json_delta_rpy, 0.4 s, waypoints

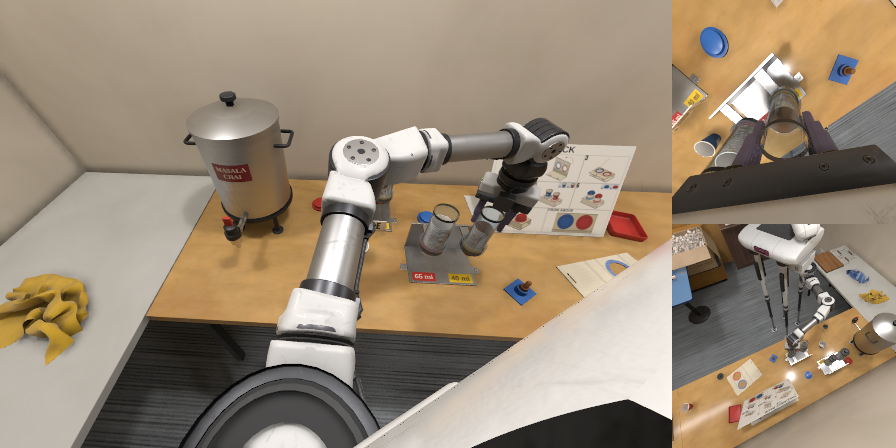R 465 -573 224, 0 -1 -100, -85 -53 0, 51. Base. Camera 241 -36 704, 60 -30 -74, -45 -89 0

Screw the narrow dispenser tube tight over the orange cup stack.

{"arm": {"position": {"x": -1.1, "y": 3.1, "z": -0.2}, "rotation": {"roll": 0.4, "pitch": 0.6, "yaw": -54.3}, "grip": 0.42}, "base": {"forward": -0.1, "left": 0.2, "turn_left": 0.0}}
